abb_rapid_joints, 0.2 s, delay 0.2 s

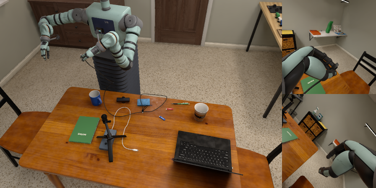R joints 31 77 -20 129 70 -64 58, 477 -250 342, 32 12 -94, 88 32 34, 18, tips 13 18 105, 13 61 105, 5 37 62. L joints 53 14 15 111 94 -129 98, 519 123 463, 0 -80 -60, -100 0 0, 6, tips 12 -29 104, 19 -48 105, 3 -48 106. Torso joints 300. Base. Camera 1326 879 1151, -65 -31 -69, -40 92 -4
T_ROB_R: MoveAbsJ [31.4,76.6,-19.5,129.1,69.6,-64.2,58.0], vmax, fine, tool0;
T_ROB_R: g_MoveTo 17.7;
T_ROB_R: Set_thumb [12.6,18.3,104.8];
T_ROB_R: Set_index [13.0,60.7,105.3];
T_ROB_R: Set_middle [5.3,36.6,62.2];
T_ROB_L: MoveAbsJ [52.6,13.9,14.7,110.6,94.4,-128.5,98.1], vmax, fine, tool0;
T_ROB_L: g_MoveTo 6.4;
T_ROB_L: Set_thumb [11.9,-28.9,104.1];
T_ROB_L: Set_index [18.6,-47.8,104.9];
T_ROB_L: Set_middle [2.7,-47.9,106.0];
Set_torso [300.5];
Set_base [0.0,0.0,0.0];

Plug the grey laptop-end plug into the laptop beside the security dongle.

T_ROB_R: MoveAbsJ [32.6,75.9,-20.3,129.5,69.4,-65.8,59.2], vmax, fine, tool0;
T_ROB_R: g_MoveTo 17.6;
T_ROB_R: Set_thumb [12.7,18.1,104.8];
T_ROB_R: Set_middle [5.2,36.7,62.0];
T_ROB_L: MoveAbsJ [52.2,14.5,15.4,110.7,95.4,-128.6,97.8], vmax, fine, tool0;
T_ROB_L: g_MoveTo 0.0;
T_ROB_L: Set_thumb [14.1,-47.6,96.6];
T_ROB_L: Set_index [17.4,-37.9,100.8];
T_ROB_L: Set_middle [3.7,-38.9,101.0];
Set_base [-0.7,35.5,0.6];
